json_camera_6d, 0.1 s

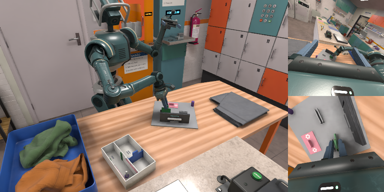R 142 65 1111, 32 87 39, -34 48 -81, 16. L 209 -518 1272, 11 56 -82, -97 -10 -20, 110. Base. Camera 1536, -2 -86 -50
{"right": {"position": [0.142, 0.065, 1.111], "rotation": [0.884, -0.124, -0.450, -0.342, 0.484, -0.805], "gripper": 0.016}, "left": {"position": [0.209, -0.518, 1.272], "rotation": [0.197, -0.823, -0.532, -0.974, -0.103, -0.201], "gripper": 0.110}, "base": [0.000, 0.000, 0.000]}

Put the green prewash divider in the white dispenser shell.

{"right": {"position": [0.142, 0.065, 1.111], "rotation": [0.885, -0.124, -0.450, -0.342, 0.484, -0.805], "gripper": 0.000}, "left": {"position": [0.208, -0.518, 1.272], "rotation": [0.197, -0.823, -0.532, -0.974, -0.103, -0.201], "gripper": 0.110}, "base": [0.000, 0.000, 0.000]}
